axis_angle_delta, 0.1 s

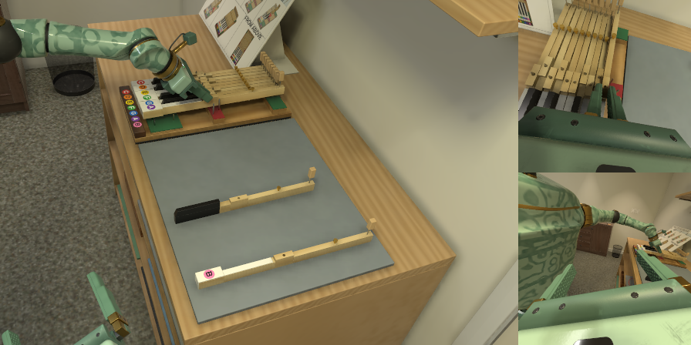R 395 -61 241, -41 91 -7, 83 41 38, 110. L 616 628 84, 68 18 -71, 25 -97 0, 11. Base. Camera 552 -406 814, 16 71 -69, 99 -12 10

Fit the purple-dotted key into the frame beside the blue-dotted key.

right position: 0.0 0.0 0.0
left position: 0.0 0.0 -0.4; rotation: -0.21 0.96 0.20 0.8; gripper: 0.0
base: 0.0 0.0 0.0
